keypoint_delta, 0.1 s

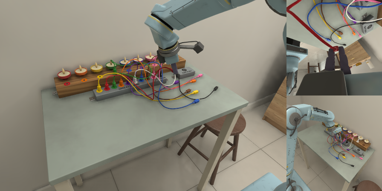R 124 309 578, 35 91 23, -4 -23 97, 11. Base. Camera 1244, 1 60 80, 100 -2 0

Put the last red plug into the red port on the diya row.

R453482501465509510471513489 B500500500
